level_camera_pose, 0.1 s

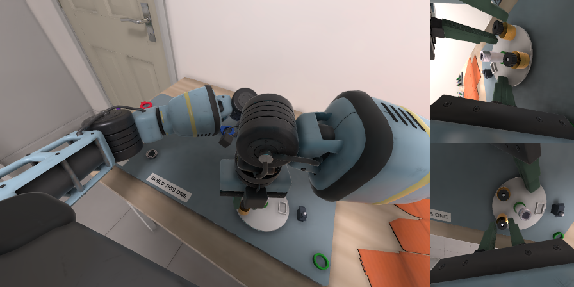R 64 356 160, 0 100 0, 100 0 -3, 27. L 138 380 221, 32 56 -76, -22 83 52, 0. Base. Head 22 47. Camera 413, 0 73 68, 100 0 0
R516589290500600500600500497027 L534595305532556424478583552000 B500500500 E500500

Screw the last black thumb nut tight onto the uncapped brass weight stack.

R516589290500600500589500546027 L535595305532556424478583552000 E499500
